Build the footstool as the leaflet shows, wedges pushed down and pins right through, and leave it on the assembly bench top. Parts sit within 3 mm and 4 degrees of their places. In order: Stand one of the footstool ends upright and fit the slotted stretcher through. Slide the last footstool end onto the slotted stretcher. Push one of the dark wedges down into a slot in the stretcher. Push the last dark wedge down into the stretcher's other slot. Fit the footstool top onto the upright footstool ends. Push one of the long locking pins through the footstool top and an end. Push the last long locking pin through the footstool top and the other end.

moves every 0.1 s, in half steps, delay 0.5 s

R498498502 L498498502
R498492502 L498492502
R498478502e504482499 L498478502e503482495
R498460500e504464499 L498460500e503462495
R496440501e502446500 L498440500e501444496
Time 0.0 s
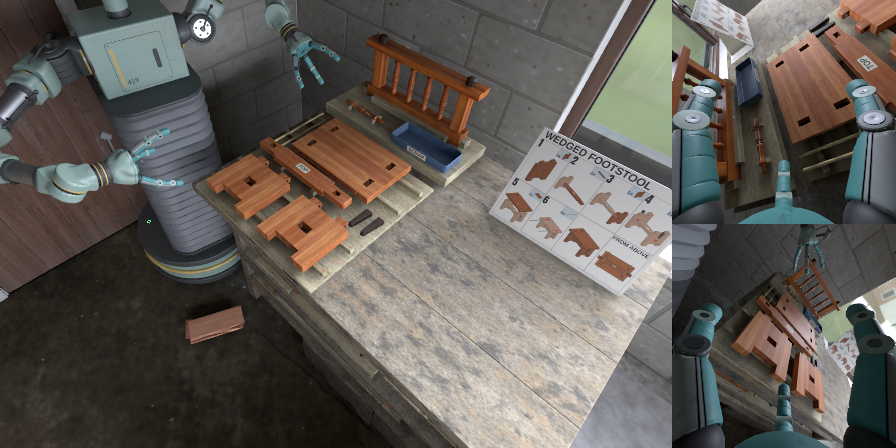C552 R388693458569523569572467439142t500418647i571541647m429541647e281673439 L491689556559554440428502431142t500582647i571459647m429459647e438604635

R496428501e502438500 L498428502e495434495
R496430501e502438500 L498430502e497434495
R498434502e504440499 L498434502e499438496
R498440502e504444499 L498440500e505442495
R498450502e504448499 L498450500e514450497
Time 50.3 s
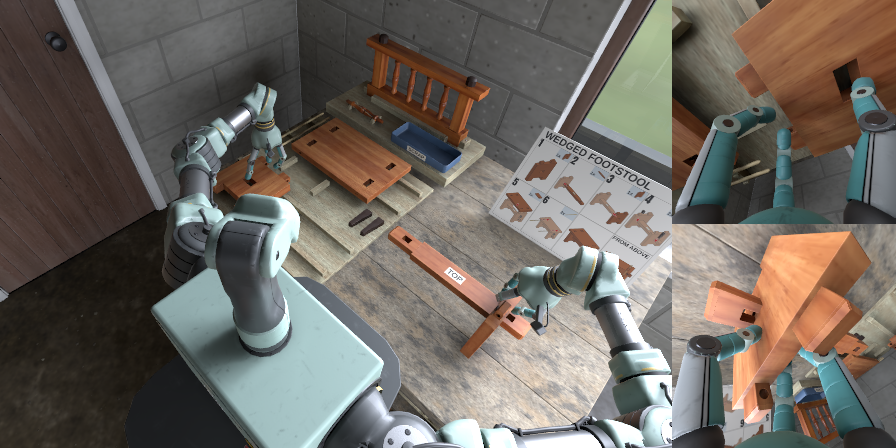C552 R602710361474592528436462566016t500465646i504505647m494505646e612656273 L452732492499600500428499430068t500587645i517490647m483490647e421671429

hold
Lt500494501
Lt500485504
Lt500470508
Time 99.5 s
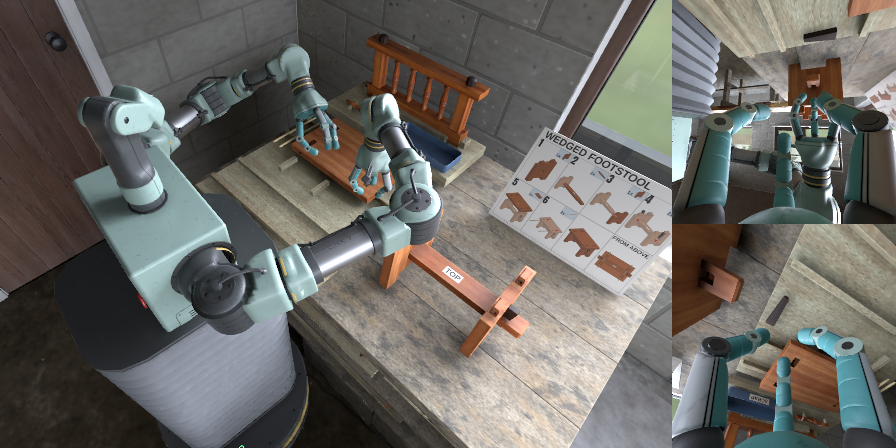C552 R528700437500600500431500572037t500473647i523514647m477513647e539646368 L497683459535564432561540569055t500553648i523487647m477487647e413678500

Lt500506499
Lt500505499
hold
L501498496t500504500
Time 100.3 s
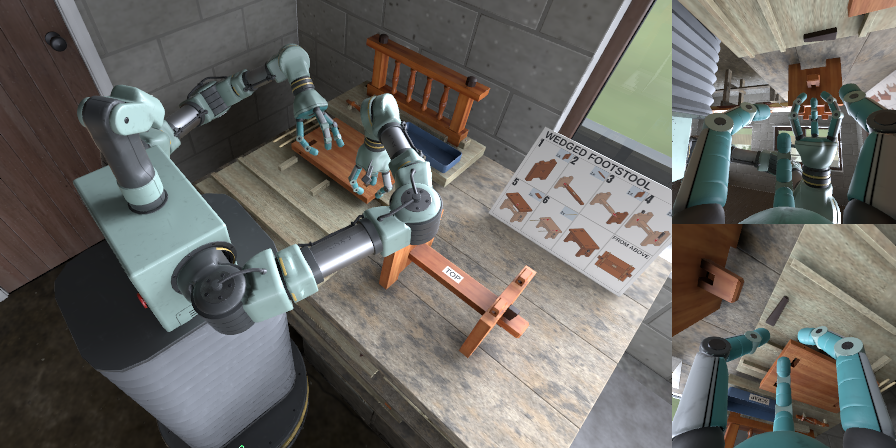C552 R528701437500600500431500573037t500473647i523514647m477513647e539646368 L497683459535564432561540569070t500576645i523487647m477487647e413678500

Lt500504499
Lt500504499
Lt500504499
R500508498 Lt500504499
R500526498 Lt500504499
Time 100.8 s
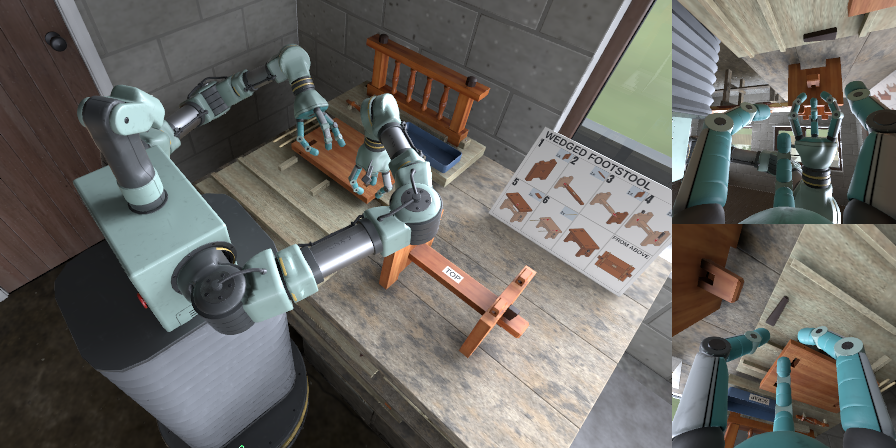C552 R528701437500600500431500573037t500473647i523514647m477513647e539646368 L497683459535564432561540569073t500581645i523487647m477487647e414678500

R502544498 Lt500504499
R502554498 L499498496t500504498
R502558500 Lt500505498
R502560500 Lt500505498
R500560500
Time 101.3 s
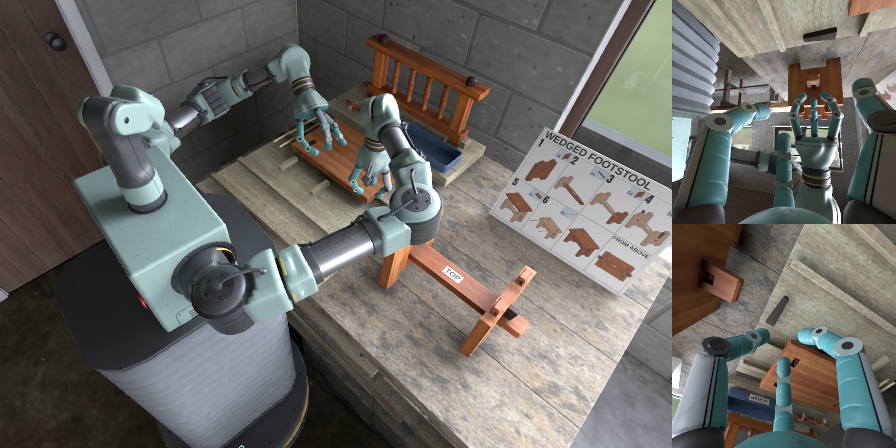C552 R528701437500600500431500573037t500473647i523514647m477513647e539647368 L497683459535564432561540569078t500587643i523487647m477487647e414678500

R500560498 Lt500505497
R500560498 Lt500506496
R502560498
R502560500 Lt500503498
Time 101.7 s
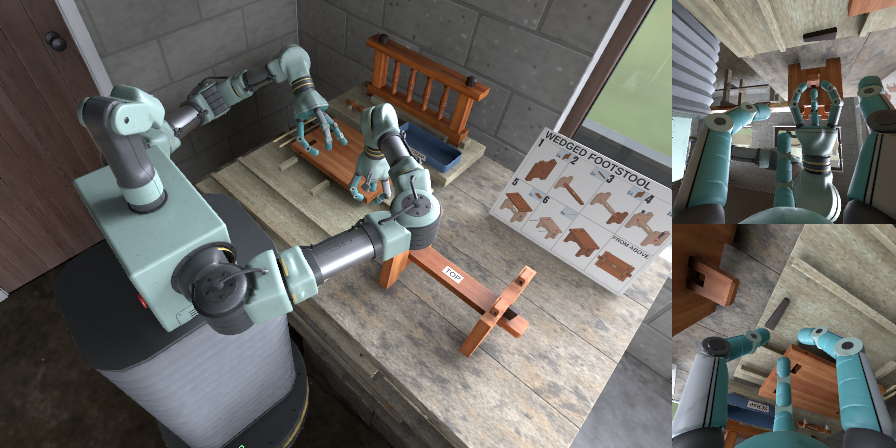C552 R529709438500600500431500573037t500473647i523514647m477513647e540652368 L497684459535564432561540569082t500593641i523487647m477487647e414678500

R502560500 Lt500502499
R502560500 Lt500502499
R502560500 Lt500502499
R502560500
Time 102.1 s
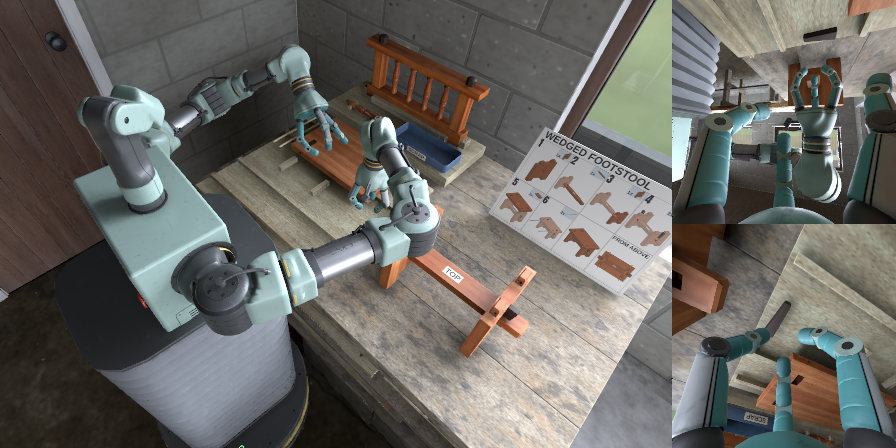C552 R529719438500600500431500572037t500473647i523514647m477513647e540659368 L497684459535564432561540569086t500600638i523487647m477487647e414678500

R500558500502498500500 Lt500499500
R500556498 Lt500498501
R500548498 Lt500499501
R500542498 Lt500501499
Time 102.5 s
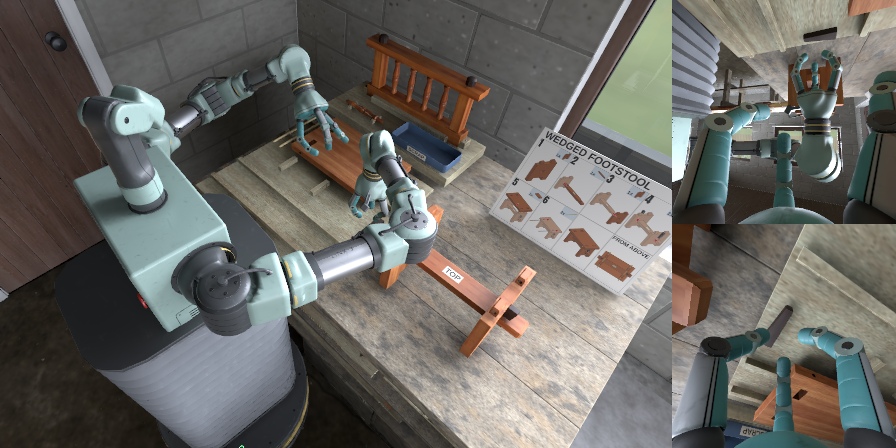C552 R530728438500600500431500573037t500473647i523514647m477513647e540665369 L497684459535564432561540569088t500603636i523487647m477487647e414678500

R500536498 Lt500501499
R499528496 Lt500500499
Lt500501500
Lt500500501
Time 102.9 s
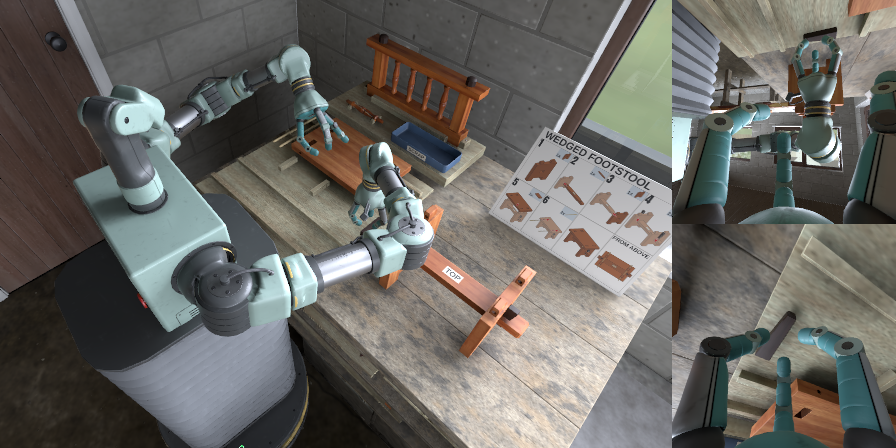C552 R530738438500600500431500572037t500473647i523514647m477513647e539671369 L497684459535564432561540569088t500602636i523487647m477487647e414678500

hold
hold
Rt500505500i496497500m505497500 Lt500499501
hold
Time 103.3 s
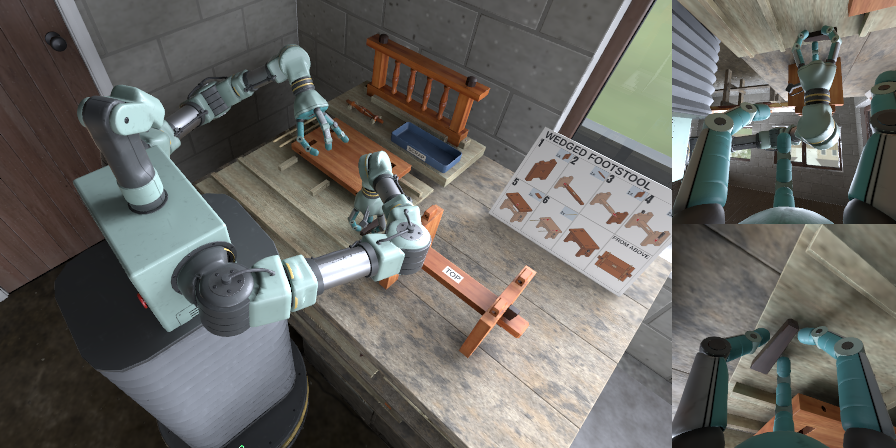C552 R530744439500600500430500572037t500473647i523514647m477513647e539674369 L497684459535564432561540569088t500603635i523487647m477487647e414678500

Rt500505500i495497500m505497500
Rt500505500i495497500m505497500
Rt500505500i495498500m505497500
Rt500501500i495497500m501500500
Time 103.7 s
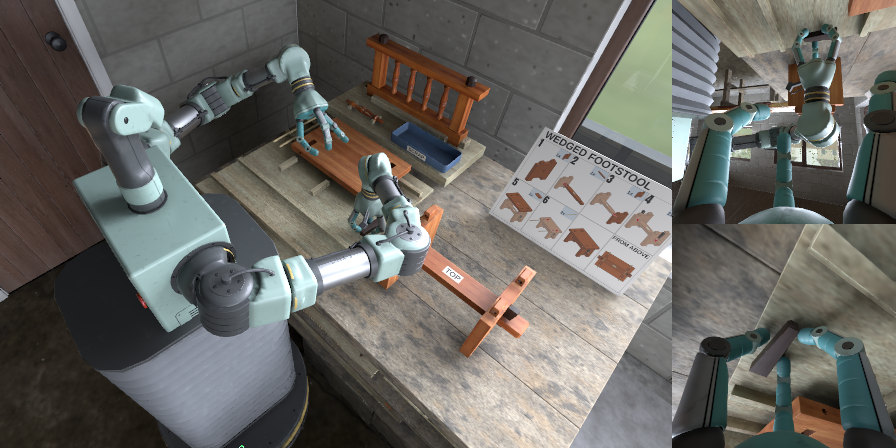C552 R530744439500600500430500572036t500474647i523513647m477513647e539674369 L497683459535564432561540569088t500603636i523487647m477487647e414678500

Rt500500499i495497499
Ri495496499 Lt500501499
Rt500505498i497498498m505497498
Rt500510497i494496497m510494496
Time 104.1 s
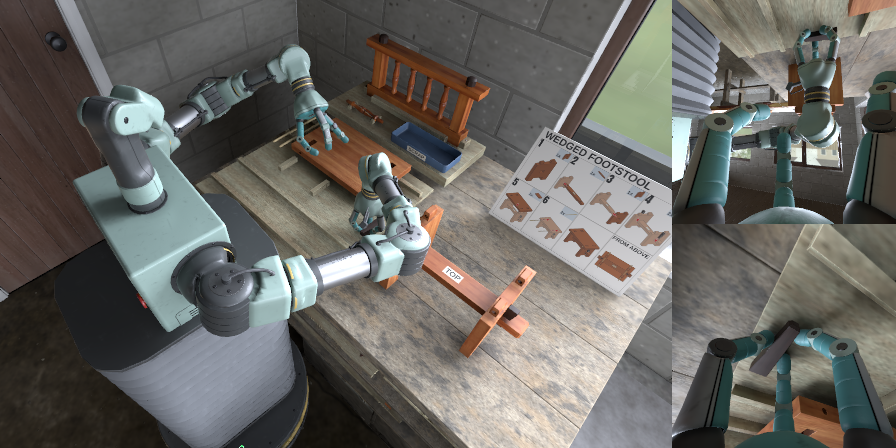C552 R530744439500600501430500572025t500479647i518511647m482510647e539674369 L497684459535564432561540569087t500602637i523487647m477487647e414678500

Rt500514495i490493494m514491493 Lt500501499
Ri489492493m512491493
R498500498i491491494m507491495
Ri495491496m503491497
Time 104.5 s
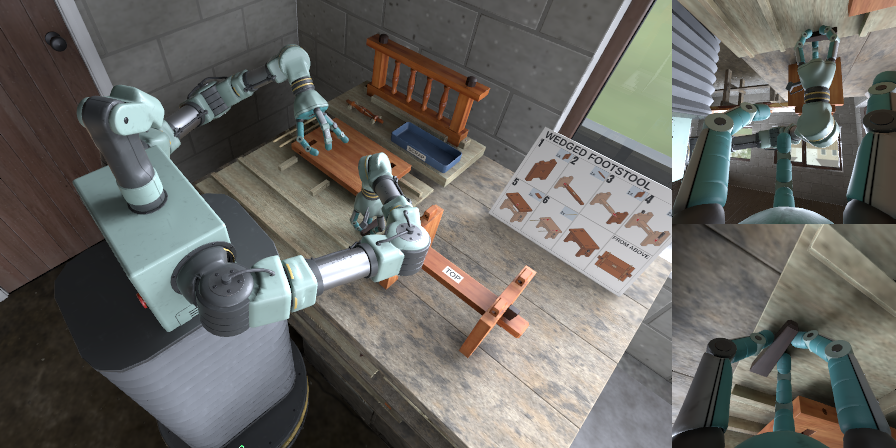C552 R530744439500600501430500572023t500478647i514509647m483510647e539674369 L497684459535564432561540569088t500602636i523487647m477487647e414678500

Ri497491497
Rm502490497
hold
Rt500513494i498491497m501490497
